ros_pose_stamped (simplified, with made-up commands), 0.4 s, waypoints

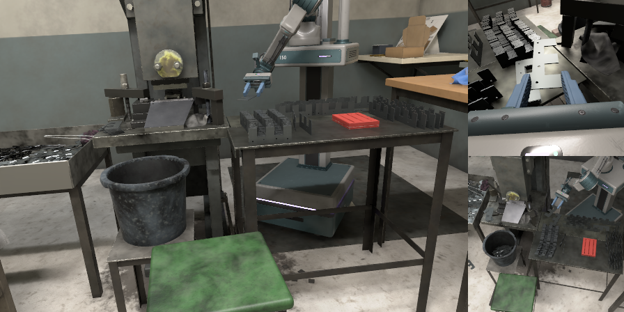R 513 -61 784, 90 15 -41, 16 -99 0, 45. Base. Camera 1737 572 983, -81 -49 -32, -50 87 -5
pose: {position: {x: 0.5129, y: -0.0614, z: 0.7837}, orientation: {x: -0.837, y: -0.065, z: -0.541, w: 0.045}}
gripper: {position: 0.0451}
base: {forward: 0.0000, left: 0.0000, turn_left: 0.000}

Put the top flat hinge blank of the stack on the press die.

pose: {position: {x: 0.5407, y: -0.1236, z: 0.8041}, orientation: {x: -0.831, y: 0.126, z: -0.536, w: -0.078}}
gripper: {position: 0.0349}
